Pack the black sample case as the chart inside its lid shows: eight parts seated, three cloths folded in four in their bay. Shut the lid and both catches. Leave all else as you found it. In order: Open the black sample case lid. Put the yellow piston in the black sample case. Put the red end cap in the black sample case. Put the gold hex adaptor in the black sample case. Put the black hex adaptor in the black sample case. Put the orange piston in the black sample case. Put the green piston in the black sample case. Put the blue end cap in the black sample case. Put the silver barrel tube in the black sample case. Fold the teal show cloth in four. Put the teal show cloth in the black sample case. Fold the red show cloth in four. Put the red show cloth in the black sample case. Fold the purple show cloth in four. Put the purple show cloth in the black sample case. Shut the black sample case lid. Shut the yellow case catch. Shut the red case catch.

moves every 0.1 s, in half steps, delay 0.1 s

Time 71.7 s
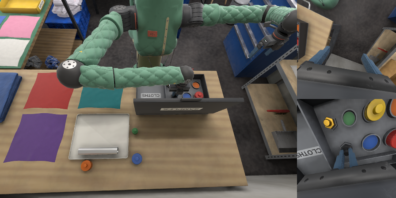C566 R553698348500600500600500502014e428624335 L667651390500600500598500521100e719652490

R498510503
R499510502
hold
hold
R497500501500500500512
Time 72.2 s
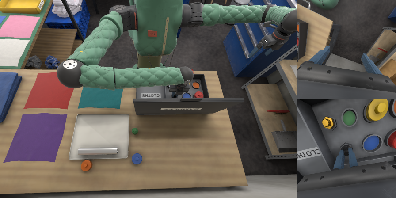C566 R553699349500600500600500502014e429624335 L667651391500600500598500521100e719652490

R497498501
hold
R498496503
hold
hold
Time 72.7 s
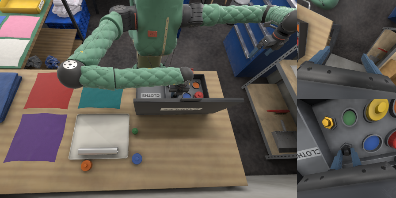C566 R553699349500600500600500502026e429624335 L667651390500600500598500521100e719652490

hold
hold
R497482501500500500508
R497464501
R497436501
R490418501
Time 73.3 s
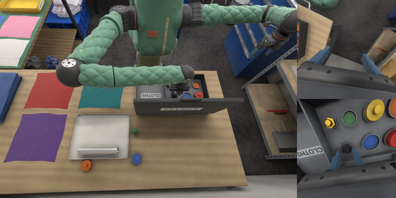C566 R552694348500600500600500502034e428622336 L667651390500600500598500521100e719652490

R462420499e459466520
R429442497e431476530
R404470494
R393488495500500500500
R393498495
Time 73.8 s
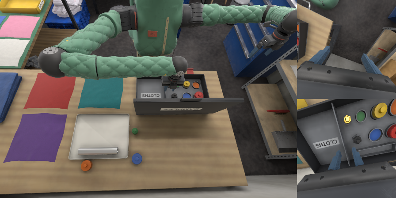C566 R537680347500600500600500502034e414616343 L667651391500600500598500521100e719652490

R396498494
R393498495e404518552
R395498496e406516557
R393498495e406522562
R393498495e411526565
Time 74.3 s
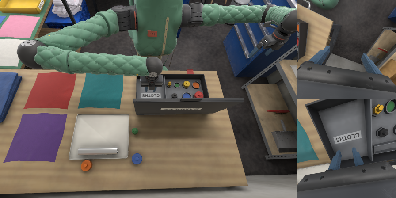C566 R510680346500600500600500502034e387620356 L667651391500600500598500521100e719652490

R393498495e416526568
R394498493e419528571
R396498494e425530572
R393498495e426530578
R393498495e433530579
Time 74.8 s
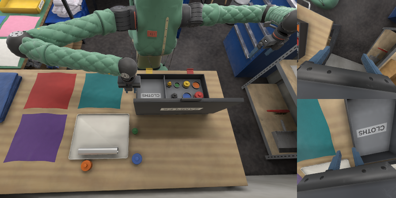C566 R482680344500600500600500502034e363628376 L667651391500600500598500521100e719652490

R391498494e435532583
R394498493e443530581
R392498492
R394498493
R393498490
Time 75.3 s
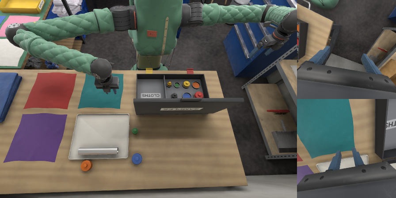C566 R454680341500600500600500502034e345636399 L667651390500600500598500521100e719652490

R399498475
R405498456
R429500435
R447498415e510490478
R472498402
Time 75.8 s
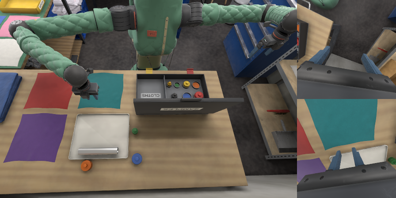C566 R431680330501600501600499502034e338643414 L667651391500600500598500521100e719652490

R490496396
R501498395
R504496395
R504496395e547478421
R504498395e548478423
